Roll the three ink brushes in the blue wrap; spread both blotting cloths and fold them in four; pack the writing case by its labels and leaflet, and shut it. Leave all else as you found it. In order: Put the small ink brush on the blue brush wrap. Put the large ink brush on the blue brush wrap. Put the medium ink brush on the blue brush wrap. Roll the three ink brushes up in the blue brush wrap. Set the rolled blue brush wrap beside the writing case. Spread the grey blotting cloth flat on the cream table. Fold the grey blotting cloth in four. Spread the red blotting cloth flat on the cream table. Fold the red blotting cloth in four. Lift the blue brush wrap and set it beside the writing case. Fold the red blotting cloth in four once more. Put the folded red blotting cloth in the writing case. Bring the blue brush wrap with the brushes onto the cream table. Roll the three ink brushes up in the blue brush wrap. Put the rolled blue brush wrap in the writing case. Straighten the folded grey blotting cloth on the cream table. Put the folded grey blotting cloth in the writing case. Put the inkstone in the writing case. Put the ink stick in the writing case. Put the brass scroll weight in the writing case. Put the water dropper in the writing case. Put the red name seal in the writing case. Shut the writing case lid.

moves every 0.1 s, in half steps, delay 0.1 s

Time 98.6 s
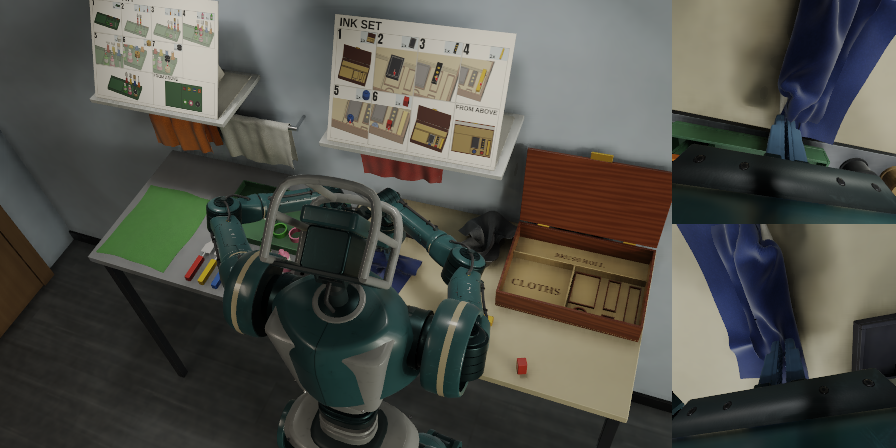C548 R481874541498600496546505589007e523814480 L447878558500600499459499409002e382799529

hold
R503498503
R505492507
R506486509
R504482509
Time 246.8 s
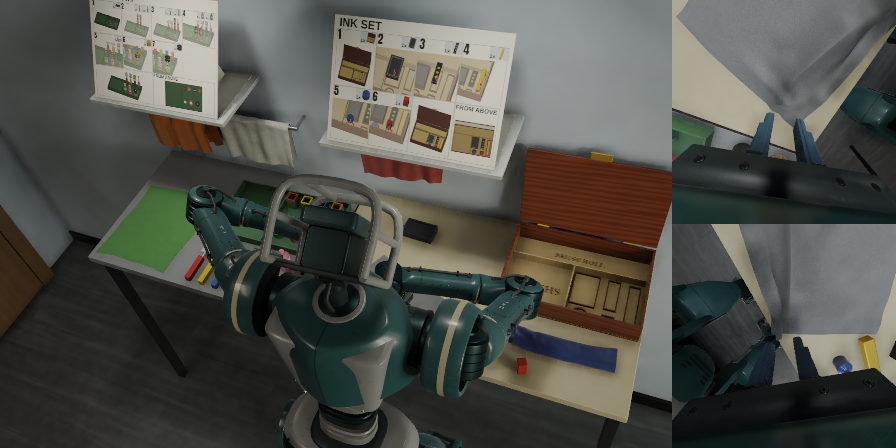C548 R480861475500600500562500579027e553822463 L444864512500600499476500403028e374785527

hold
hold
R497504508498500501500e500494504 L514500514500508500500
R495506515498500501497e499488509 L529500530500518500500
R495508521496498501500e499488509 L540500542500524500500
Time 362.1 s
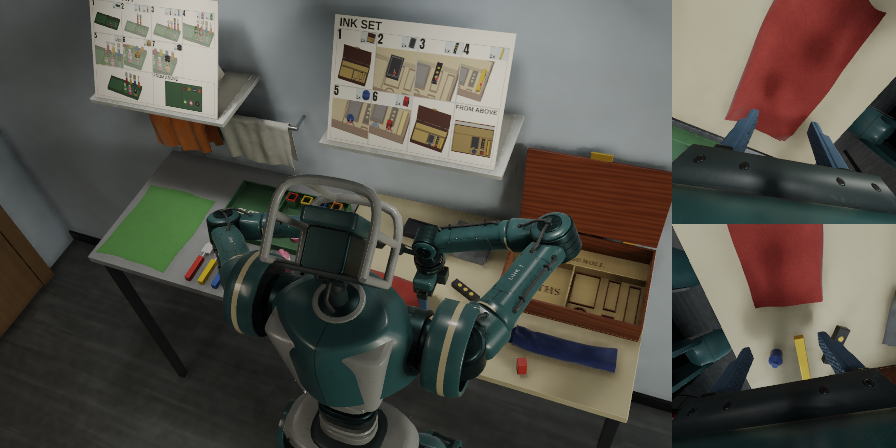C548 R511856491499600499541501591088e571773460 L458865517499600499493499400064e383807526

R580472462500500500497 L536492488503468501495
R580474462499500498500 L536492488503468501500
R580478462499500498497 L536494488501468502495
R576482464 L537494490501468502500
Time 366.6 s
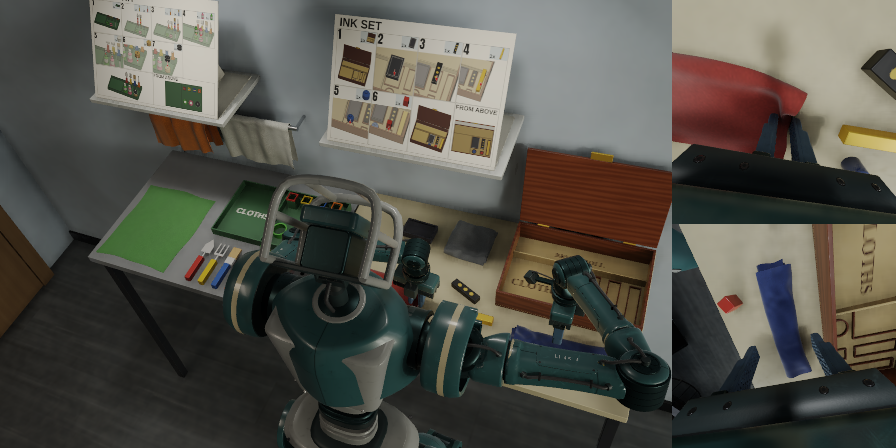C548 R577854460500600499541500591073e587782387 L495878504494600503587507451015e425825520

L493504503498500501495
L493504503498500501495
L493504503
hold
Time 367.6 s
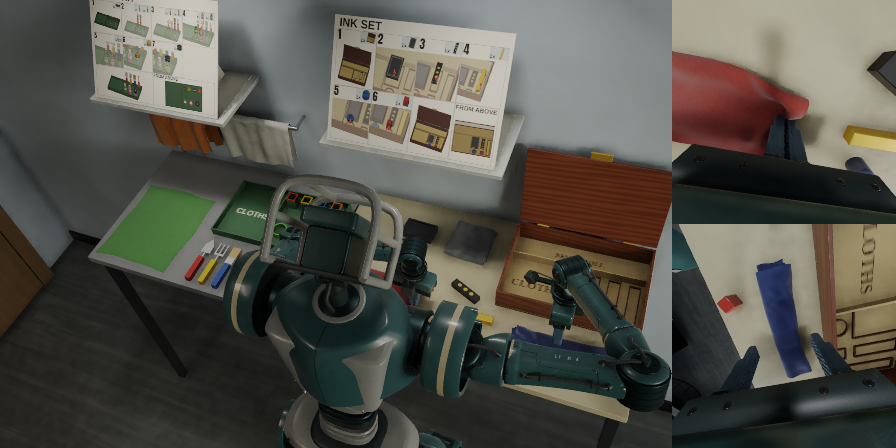C548 R577854460500600499541500591073e587782387 L493878504495600502587506451003e423825521

L491470506497498493500
L491464506496500491500
L489462504496500491500
L487462505496498491500
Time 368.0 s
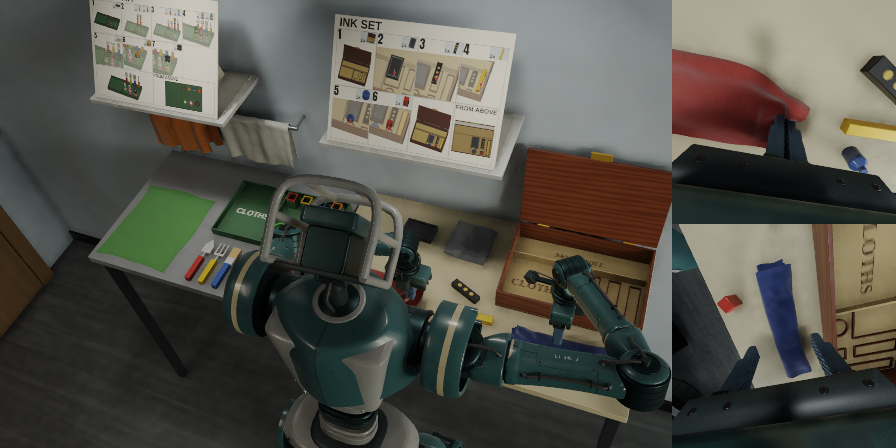C548 R577854460500600499541500591073e587782387 L491871505501600500588500452003e418823523

L482466509494498491500
L477468511494498490500
L472470515496498489500
L467472515496498491500
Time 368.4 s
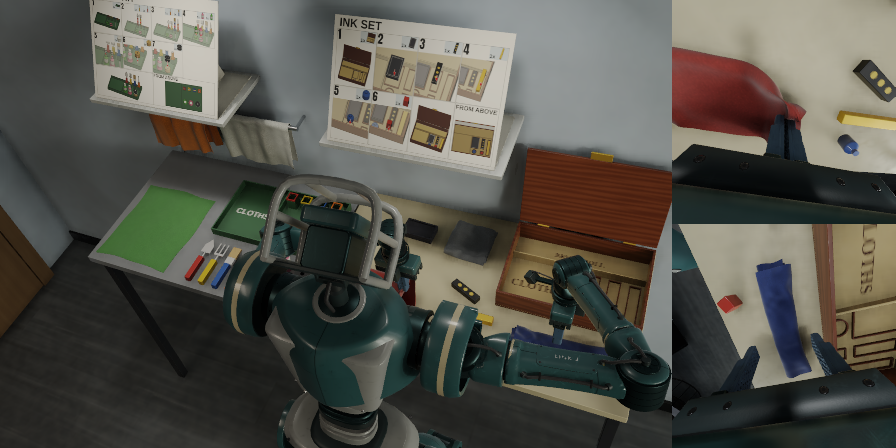C548 R577854460500600499541500591073e587782387 L486864508508600497588491453003e409821525

L471476514497500493500
L478482511496500495500
L487492505
hold
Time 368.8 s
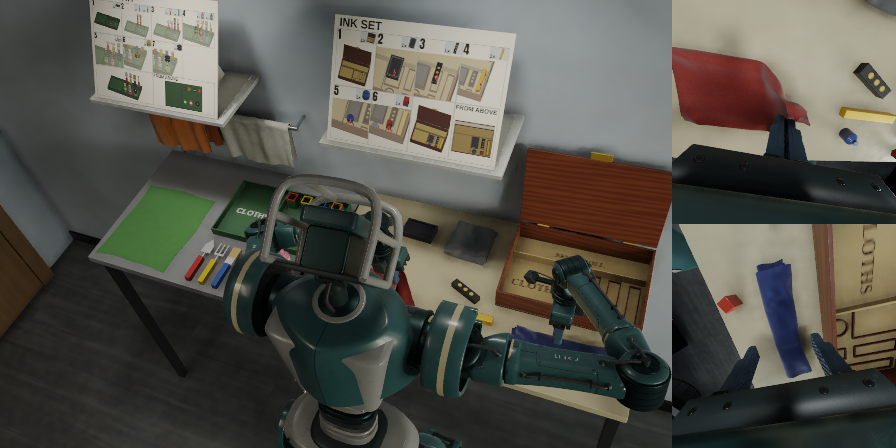C548 R577854460500600499541500591073e587782387 L482860510512599495588487454003e402820525

L500500500
hold
hold
hold
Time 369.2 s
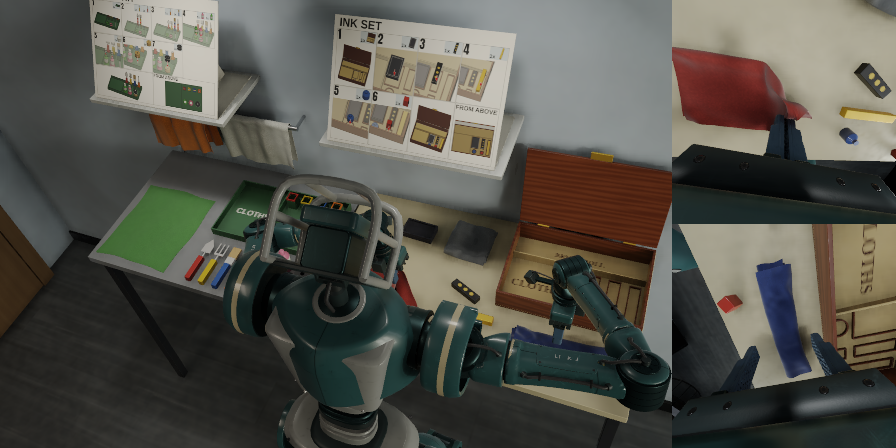C548 R577854460500600499541500591073e587782387 L482860510512599494588487454003e402820525

hold
hold
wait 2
L509508494501500502500
L516516492502500506500
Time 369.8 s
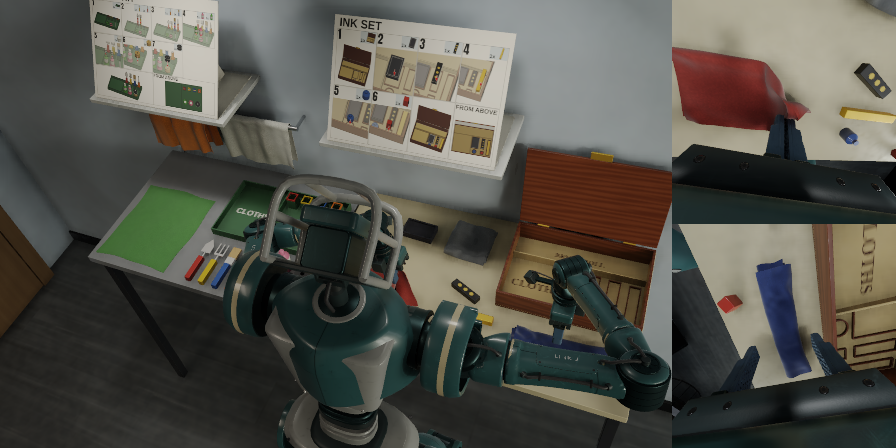C548 R577854460500600499541500591073e587782387 L482860510512599495588487454003e403820525

L523522489503500507500
L525524488506500509500e540502499
L523528489506502509500
L520528490506502509500
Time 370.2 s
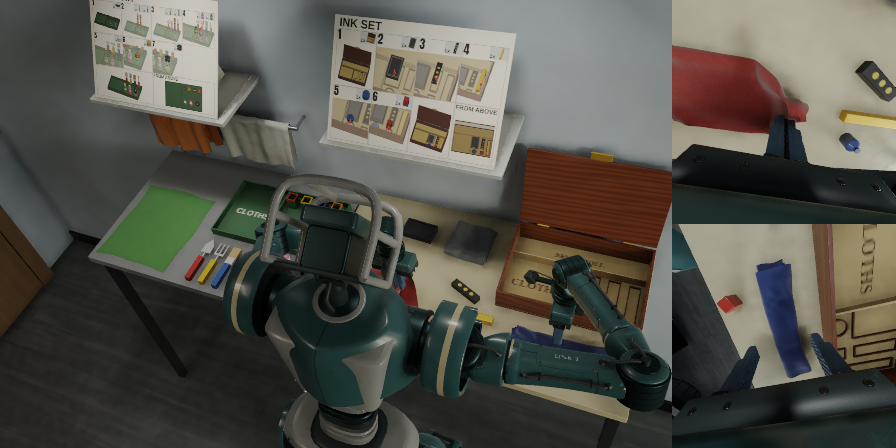C548 R577854460500600499541500591073e587781387 L487866507506600498588494453003e411821525

L516528492503502507500
L515530494503502507500
L511532496503502507500
L509530496503502507500
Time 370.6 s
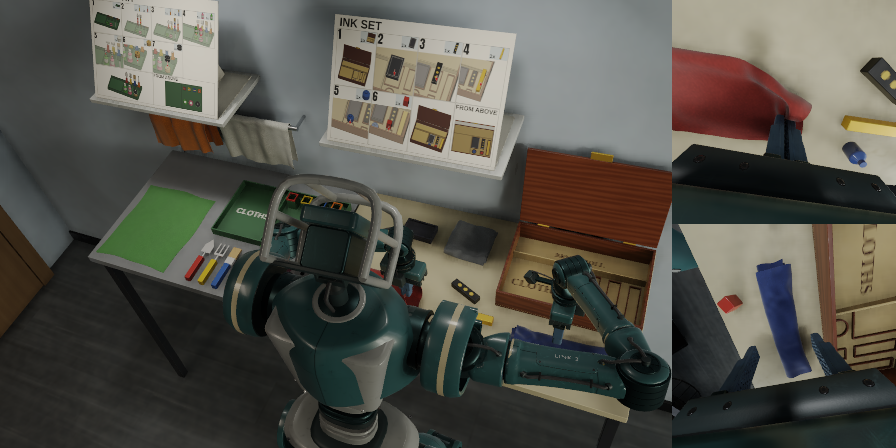C548 R577854460500600499541500591073e587781387 L490872506500600500588500452003e417823523

L507524497504500505500
L506518498503500503500
L503510497
hold
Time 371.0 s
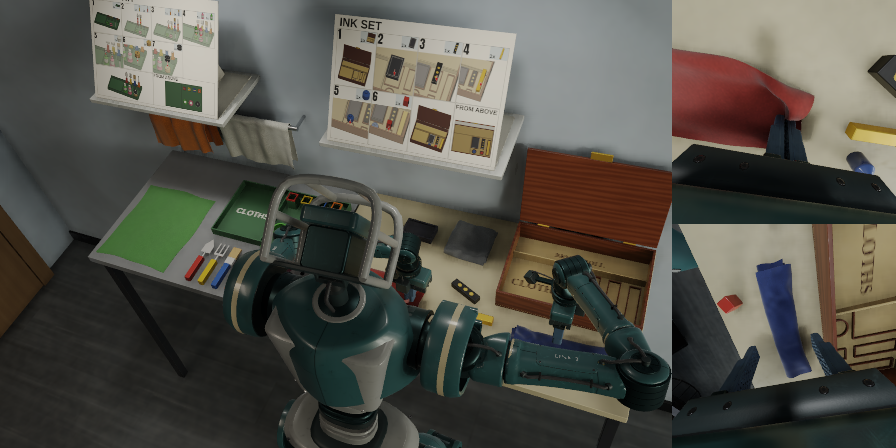C548 R577854460500600499541500591073e587781387 L491876505497600502587504451003e420824522

hold
hold
hold
L506504498502500506500
L513506495504500511500
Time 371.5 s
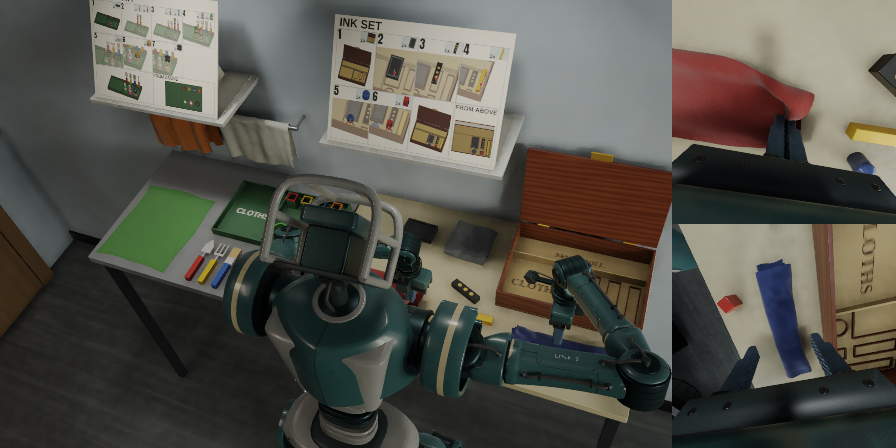C548 R577854460500600499541500591073e587781387 L491876505497600502587504451003e421824521

L516504492505500513500
L514502492504500511500
L510502494503500507500
L509500496501500504506
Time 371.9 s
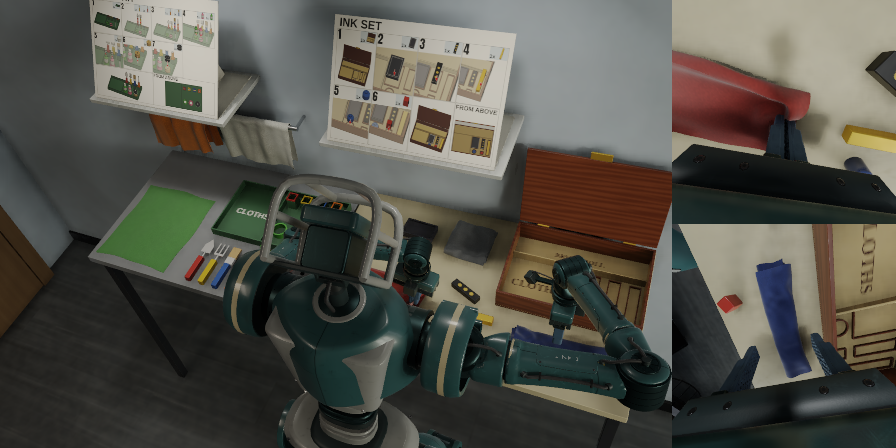C548 R577854460500600499541500591073e587781387 L494877504488599505587513452003e428824520

L507498497
L506496498500500500511
L504494499
L504492499499500498509
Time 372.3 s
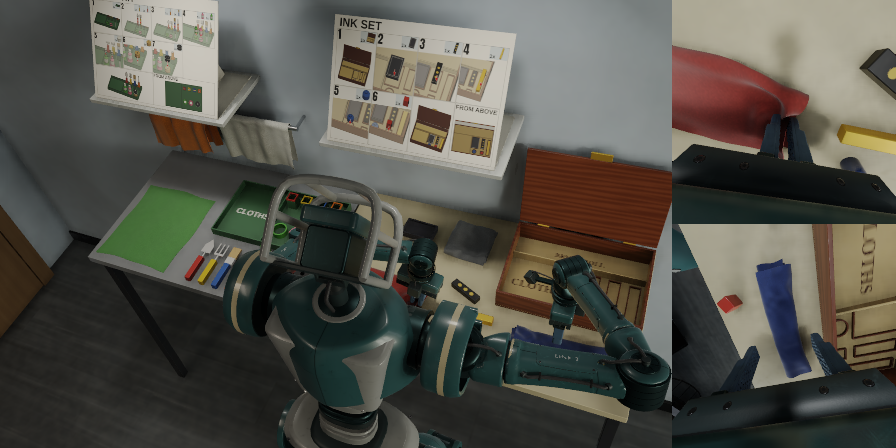C548 R577854460500600499541500591073e587781387 L496876503487599506586514452014e430823519

L504486499499500496500
L504480499497498493508
L503478501496498491500
L503480501496498491500
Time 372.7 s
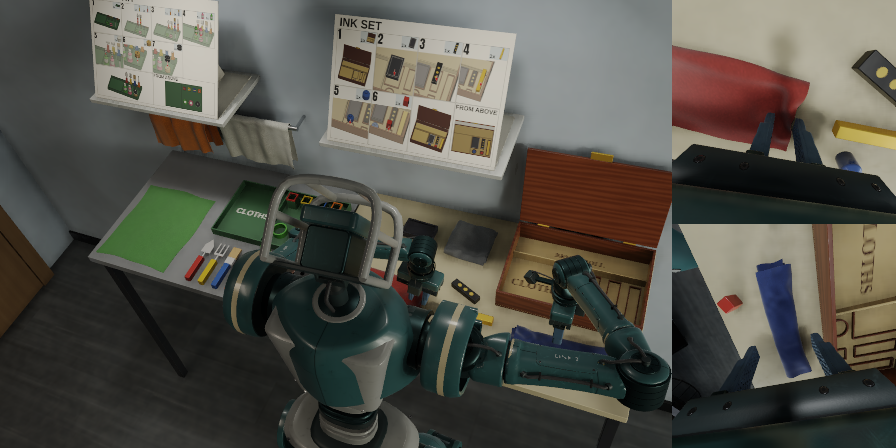C548 R577854460500600499541500591073e587781387 L496873503491600504587510452030e428823520

L502488499
hold
hold
L504508500500498500500
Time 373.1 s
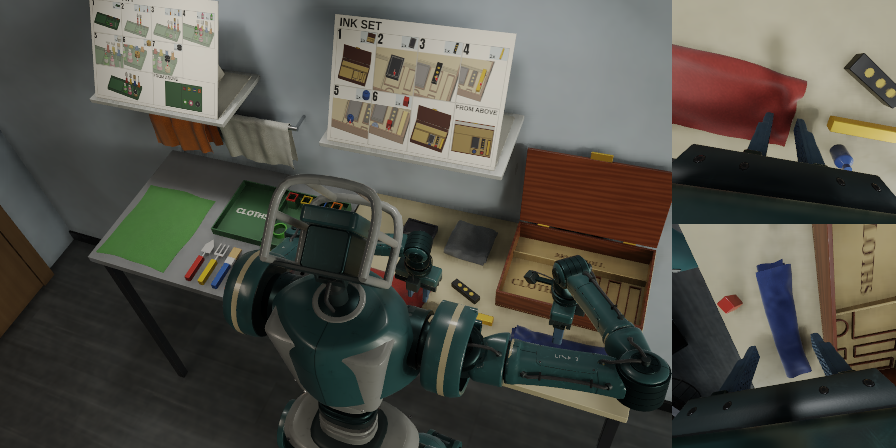C548 R577854460500600499541500591073e587781387 L497871503494600503588507453030e428823521

L508516503
L510522503500498500500
L509522501499498498500
L504522500
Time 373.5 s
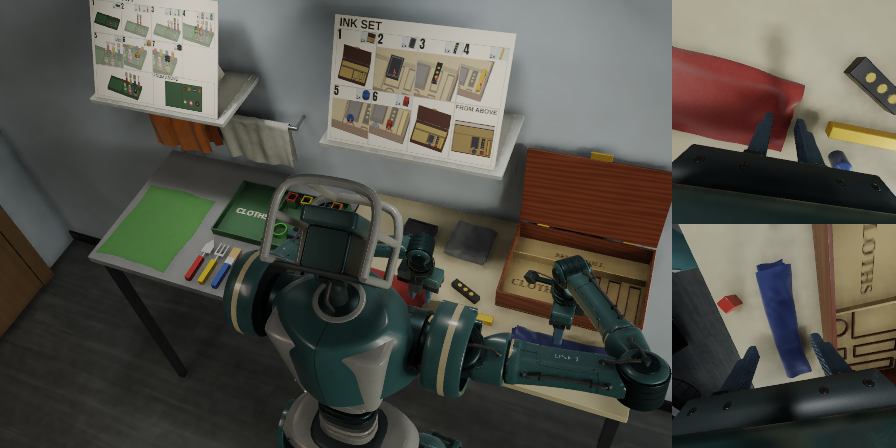C548 R577854460500600499541500591073e587781387 L498875503494600503589506454030e428824520

L502522499
L500518500
L500514500
hold
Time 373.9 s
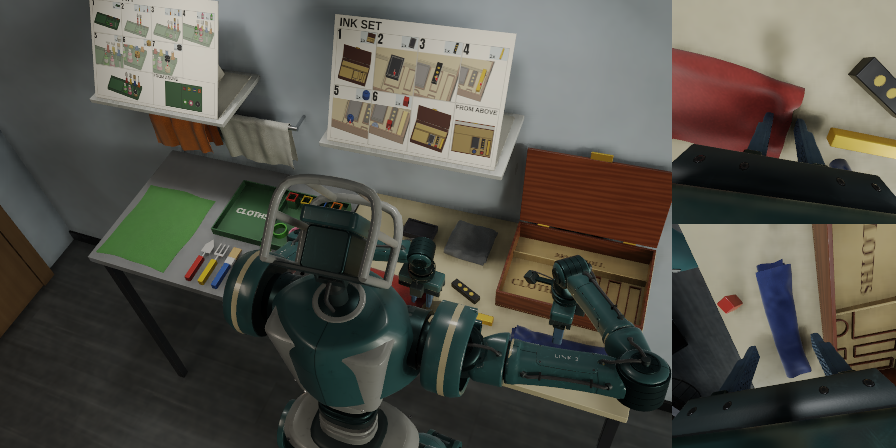C548 R577854460500600499541500591073e587781387 L499878503495600502589506454030e428825519

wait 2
L499504503501500502495
L495504504501500504490
L493504505
L491504506501500504484
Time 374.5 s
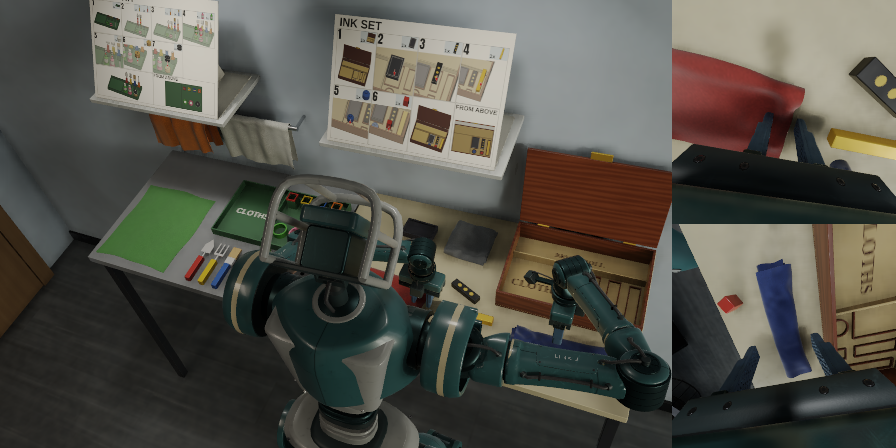C548 R577854460500600499541500591073e587781387 L499878503494600503589507454031e429825519

L490506506502500506500
L490506506504500509480
L490506506506498510500
L491504506506498510493e514490503
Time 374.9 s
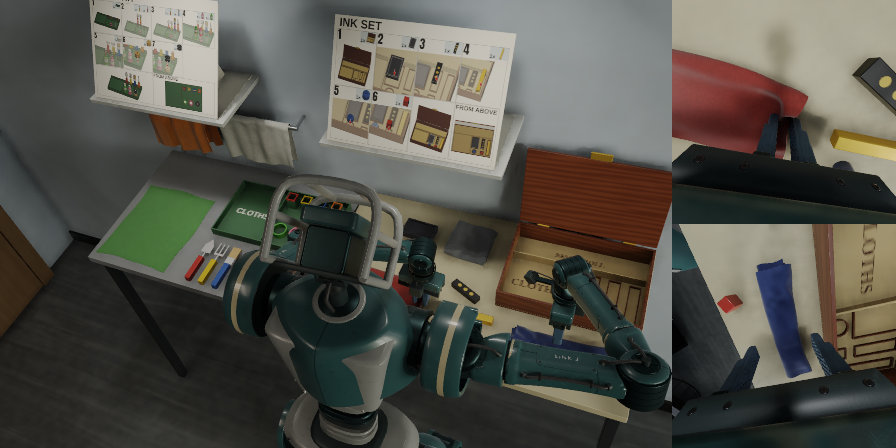C548 R577854460500600499541500591073e587781387 L497878504490599505588511454012e430825519

L490506506504500509494
L491506504501500508500
L493506503
hold
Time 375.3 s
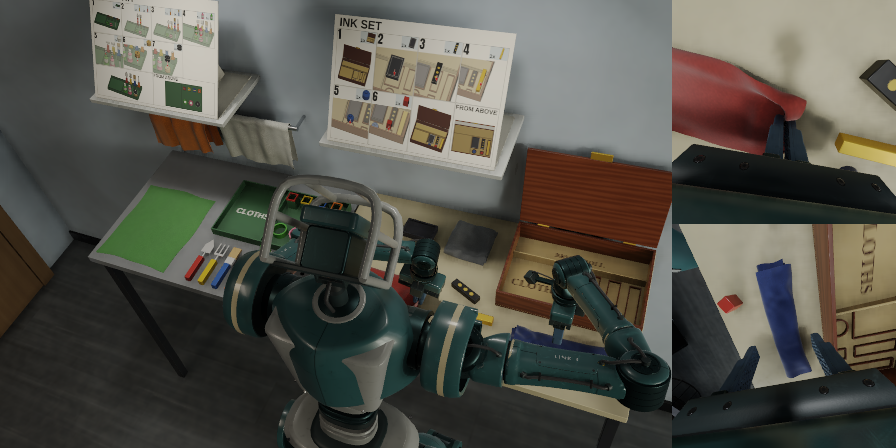C548 R577854460500600499541500591073e587782387 L496878505485599507588516455004e431823519

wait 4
L498504501500500500500
L498500501499500498500
L498496501499500496500
L499490498498500494500
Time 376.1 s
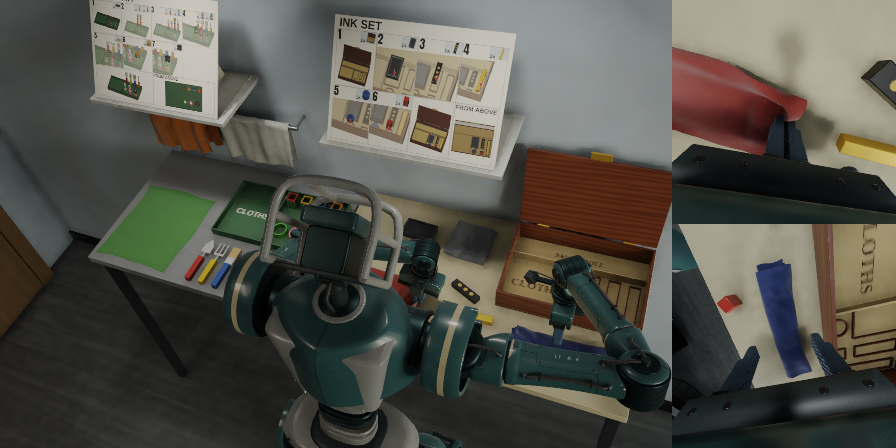C548 R577854460500600499541500591073e587782387 L496878505486599506588515455003e430823519

L497480499496500491495
L494472502496500489500
L491470506496500489500
L491474506494500491500
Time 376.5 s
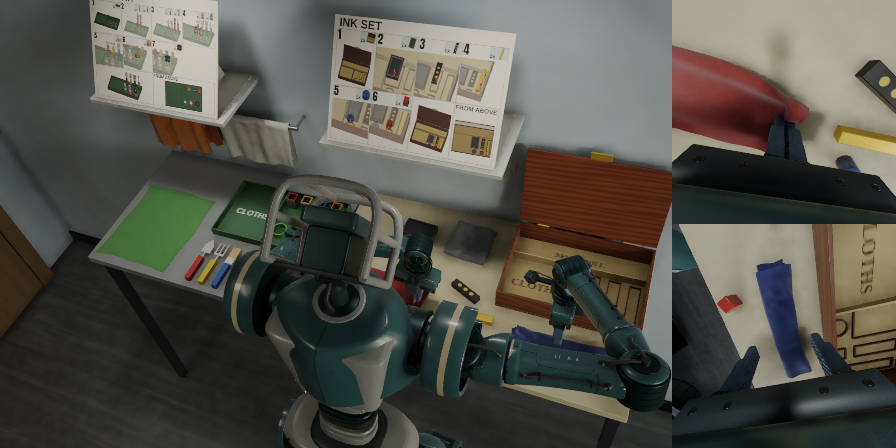C548 R577854460500600499541500591073e587782387 L495873505493600504589508454003e426823521

L494484502
L498494501499500498500
hold
hold
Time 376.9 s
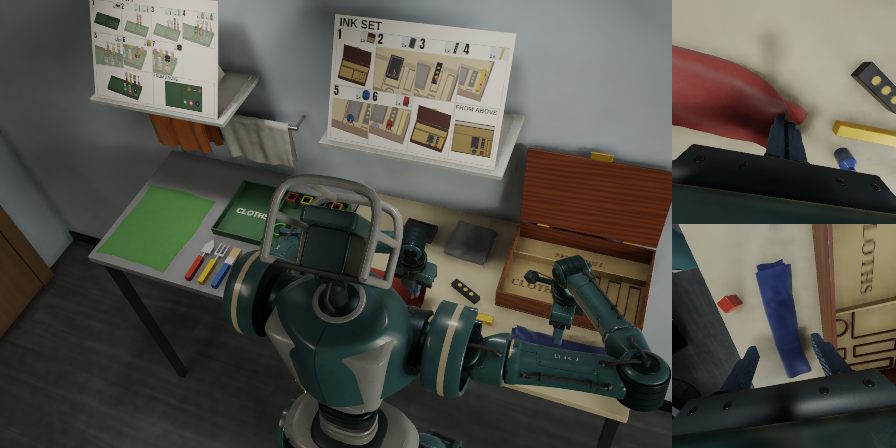C548 R577854460500600499541500591073e587782387 L494871505496600502589505454003e424822522

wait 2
L497510499
L496518500500498500500
L494524500500496500500
L496524500
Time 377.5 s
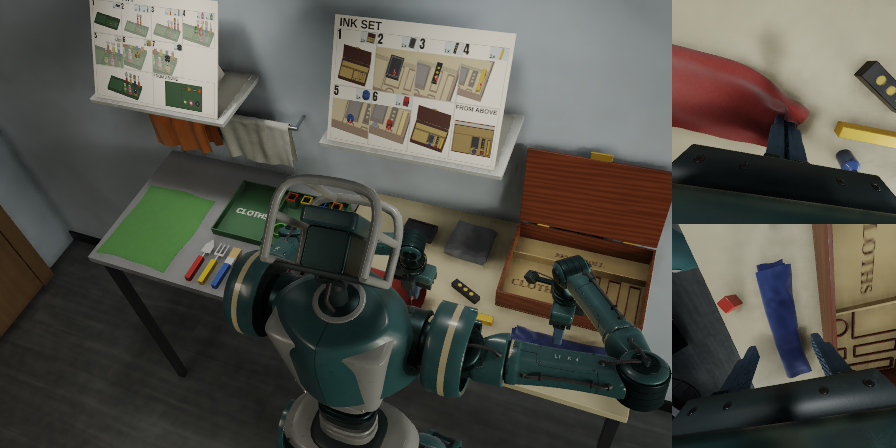C548 R577854460500600499541500591073e587782387 L494873505496600502589505455003e423824521

L496526500499498498500
L498522501499500496510
L501514502498500494505
L504504499498500494508
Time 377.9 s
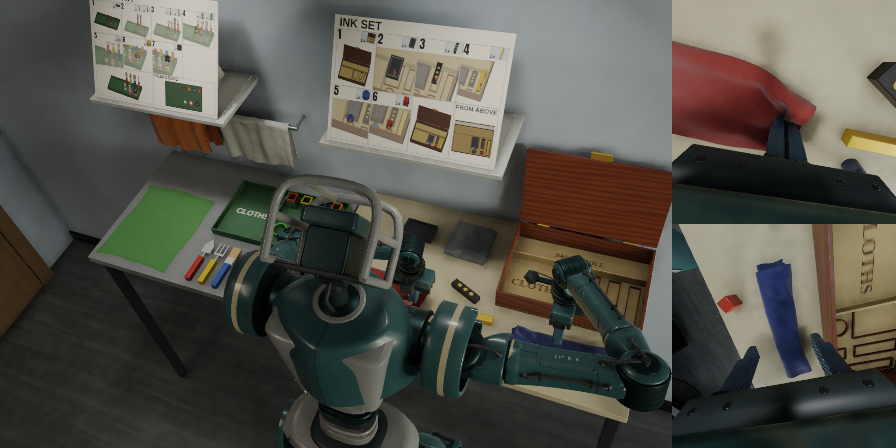C548 R577854460500600499541500591073e587782387 L493878505497600502590503456006e421826521

L507500497
L507500497499500498509
L509500496
L507500495500500500505
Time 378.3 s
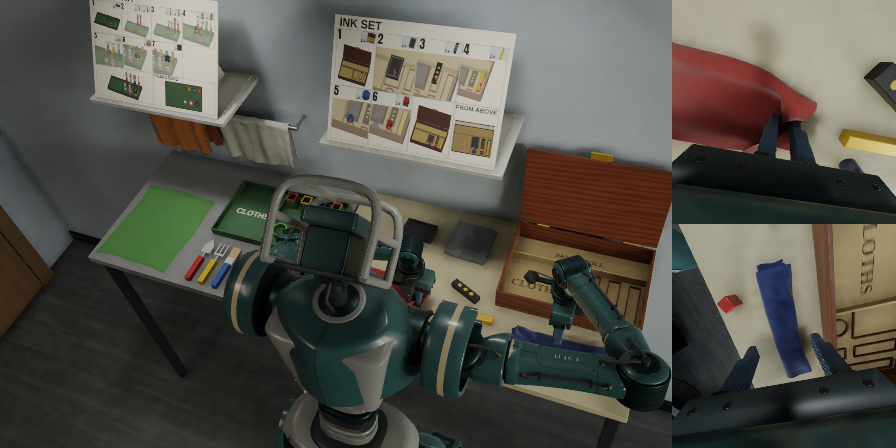C548 R577854460500600499541500591073e587782387 L494878505499600501590501456019e421826520

L507500495
hold
L502502499501500502500
L503504501501500504500
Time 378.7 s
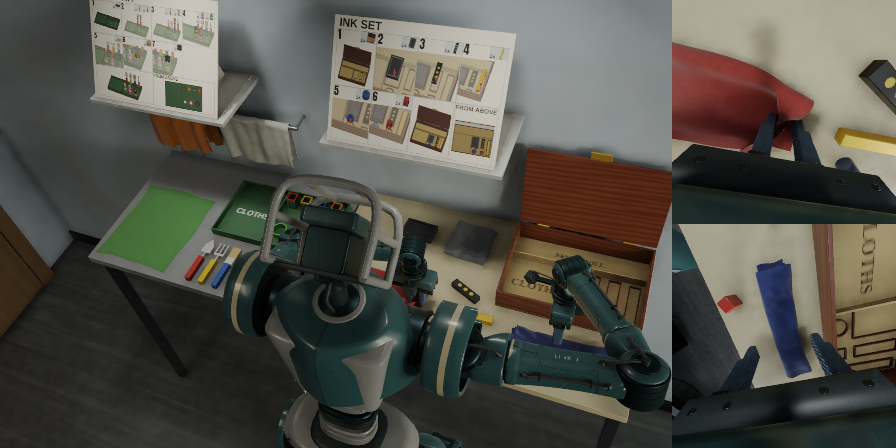C548 R577854460500600499541500591073e587782387 L495878504499600501590501456024e423826520

L502506499501500504500
L500506500501500504500
hold
hold
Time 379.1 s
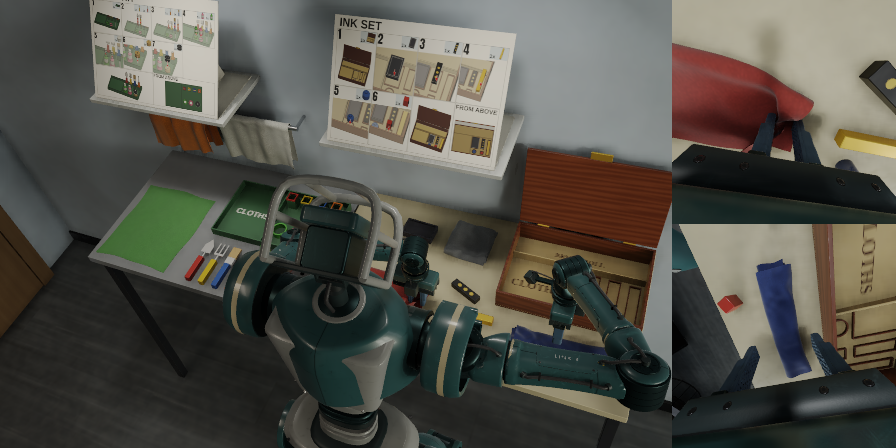C548 R577854460500600499541500591073e587782387 L496878504497600502590504456024e424826520

L498506501501500502494
L498506501501500502490
L496506501500500500490
L494506502500500500492
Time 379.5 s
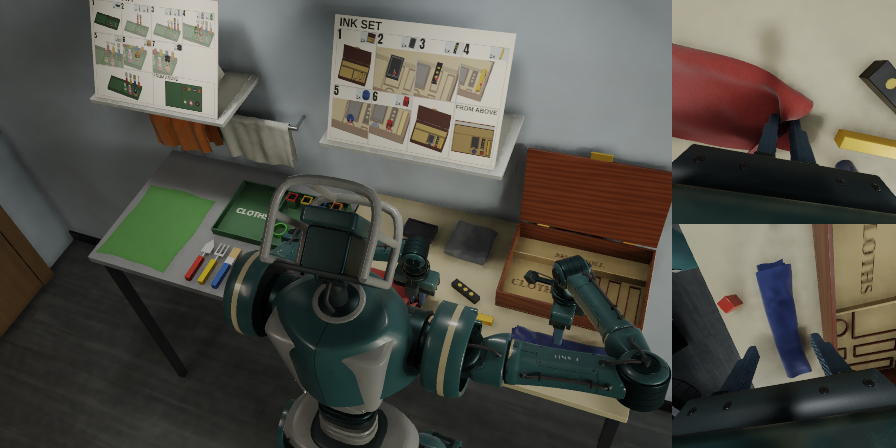C548 R577854460500600499541500591073e587782387 L496878504496600502590504456015e424826520

L493506503500500500493
L494506502501500502493
L494506502501500502494
L494506502501500502494
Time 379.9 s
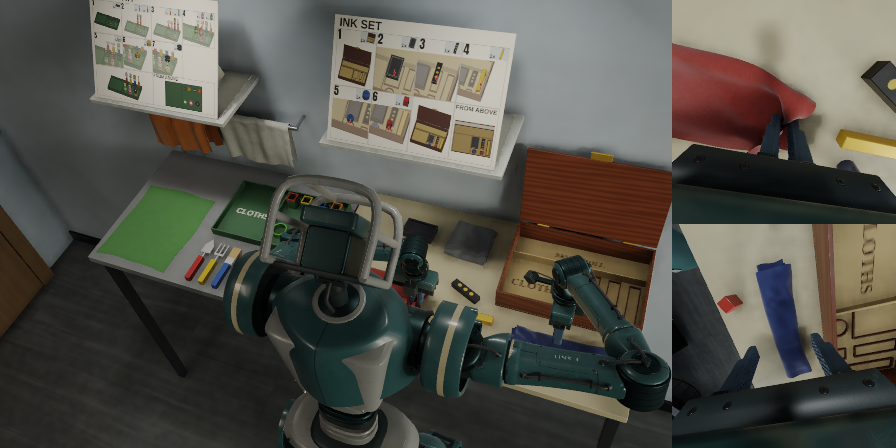C548 R577854460500600499541500591073e587782387 L495878505496600502590504456011e424826520

L494506502500500500494
hold
hold
hold
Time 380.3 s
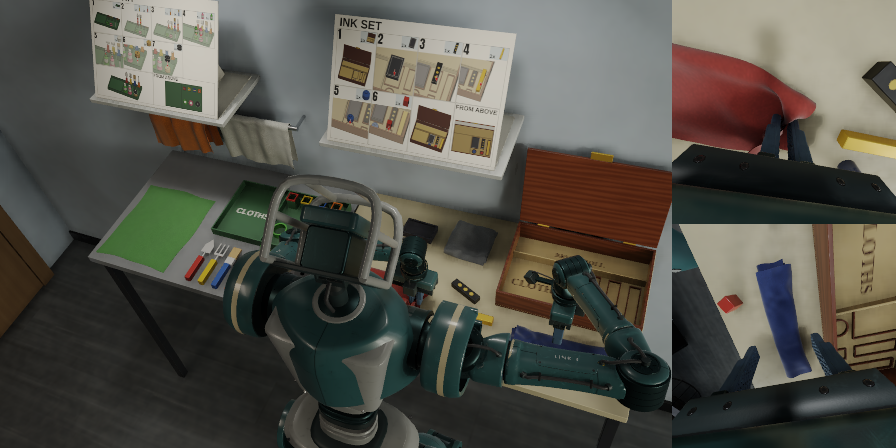C548 R577854460500600499541500591073e587782387 L495878505497600502590504456011e423826520

hold
hold
hold
L496504501
hold
L496504501
L496504500
L496502501
L496502501
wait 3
L498492501501500504500
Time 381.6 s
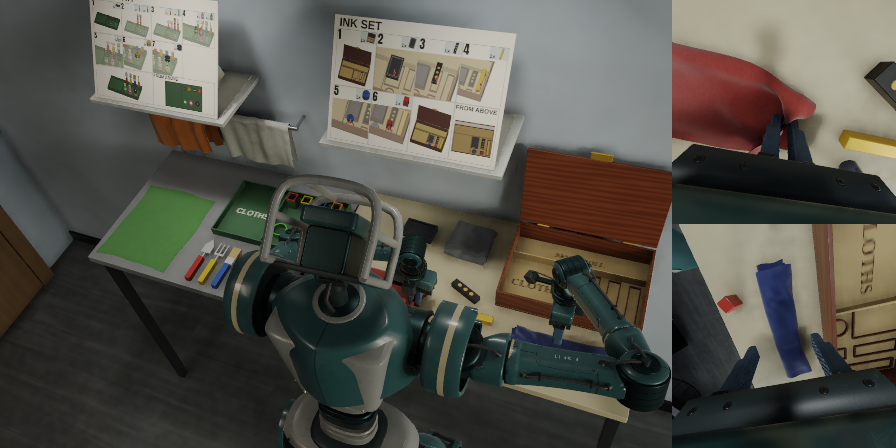C548 R577854460500600499541500591073e587782387 L494878505497600502590504456011e423826520

L500480500502500506500
L504474499503500507500
L505478496504500509500
L506488498504500509500
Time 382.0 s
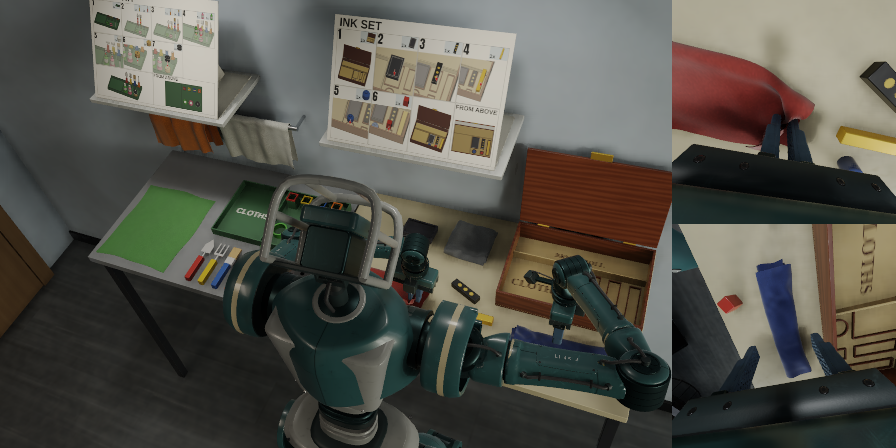C548 R577854460500600499541500591073e587782387 L494874505491600504589510456011e426824521

L507498497504500509500
L509504496504500511500e530486499
L510504494504500511500e534480500
L511504496504500509500e528482500
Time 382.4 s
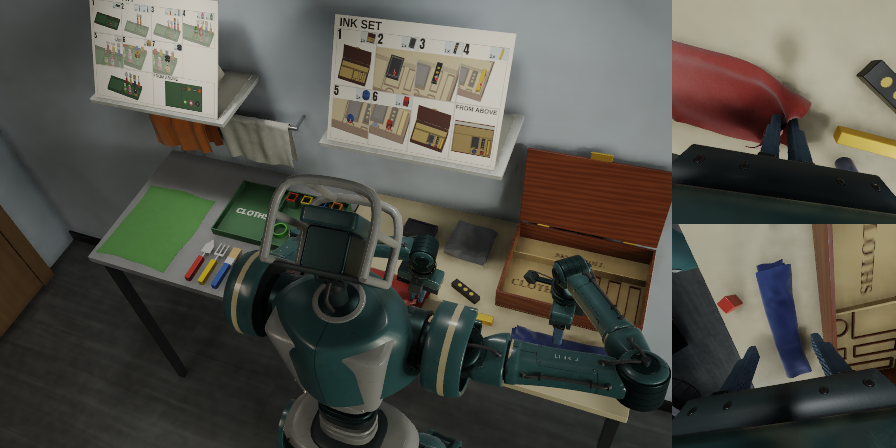C548 R577854460500600499541500591073e587782387 L496874504484598507588518457011e433821520

L509506496e522486500
L507510495501500502500
L506508498
L504506499
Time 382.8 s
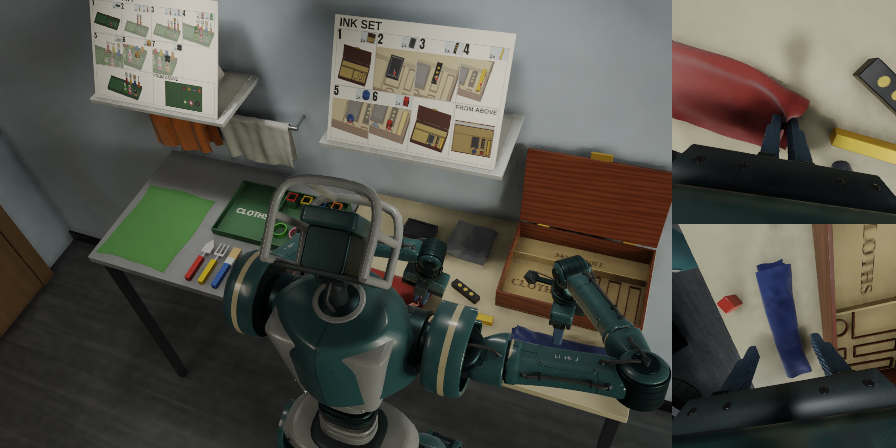C548 R577854460500600499541501591073e587782387 L498876503481598508588520457011e436820520

hold
hold
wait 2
L496494501499500496500
L494486502497500493500
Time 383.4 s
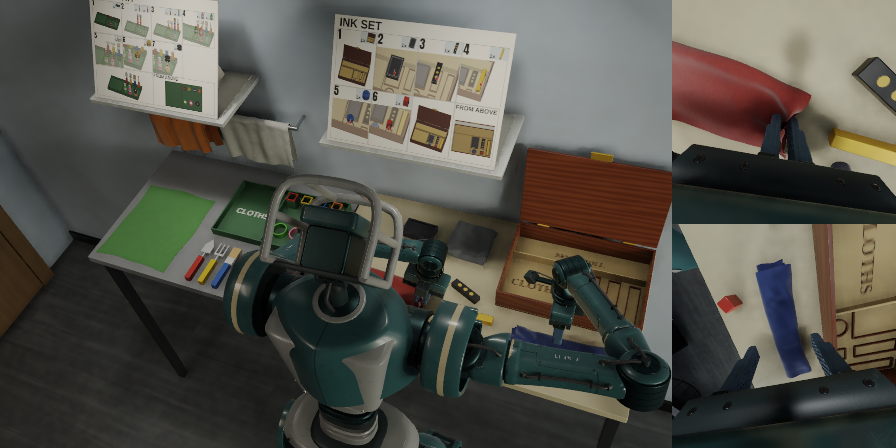C548 R577854460500600499541500591073e587782387 L498876503482598508588520457011e435820520

L493480503496500491500
L493478503496500491500
L495482504496500491500
L496486501497500493500
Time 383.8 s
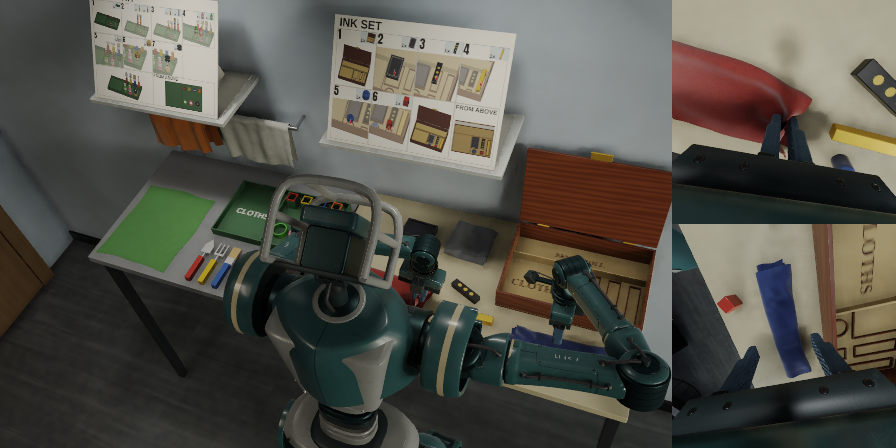C548 R577854460500600499541500591073e587782387 L497872504488599506589513456011e430819522

L496492501
hold
L500500500
hold
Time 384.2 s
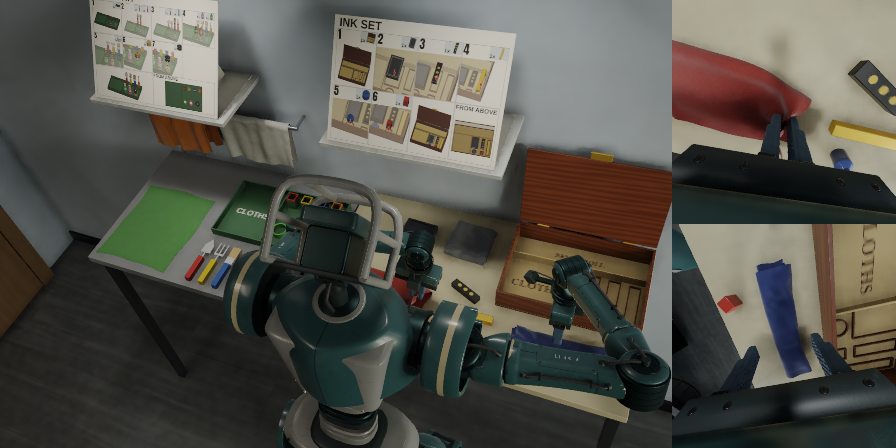C548 R577854460500600499541500591073e587782387 L496870504491599505589510456011e429819523

hold
L504512499501500504500
L507522497503500507500
L509526496504500509500
L509520496503500507507
